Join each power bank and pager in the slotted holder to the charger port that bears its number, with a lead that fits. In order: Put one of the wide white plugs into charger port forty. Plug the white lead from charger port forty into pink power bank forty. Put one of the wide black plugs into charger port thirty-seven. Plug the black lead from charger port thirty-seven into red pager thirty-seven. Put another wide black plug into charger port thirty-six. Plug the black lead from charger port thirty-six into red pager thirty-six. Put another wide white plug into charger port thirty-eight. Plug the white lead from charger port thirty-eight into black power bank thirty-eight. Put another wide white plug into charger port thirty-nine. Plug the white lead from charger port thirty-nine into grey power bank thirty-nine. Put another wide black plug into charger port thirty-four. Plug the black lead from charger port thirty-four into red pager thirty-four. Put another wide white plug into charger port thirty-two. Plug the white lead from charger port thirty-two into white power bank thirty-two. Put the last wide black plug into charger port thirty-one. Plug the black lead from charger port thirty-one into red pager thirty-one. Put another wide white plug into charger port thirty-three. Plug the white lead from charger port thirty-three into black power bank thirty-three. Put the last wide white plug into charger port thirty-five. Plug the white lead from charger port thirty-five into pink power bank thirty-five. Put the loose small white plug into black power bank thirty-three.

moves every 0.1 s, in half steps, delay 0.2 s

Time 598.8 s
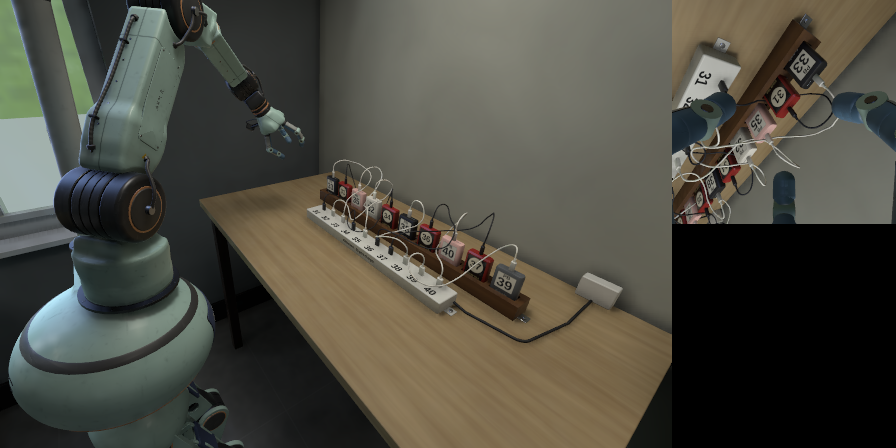C528 R466573522550581532560441555074t500455647i539522647m461523646e424484424

done
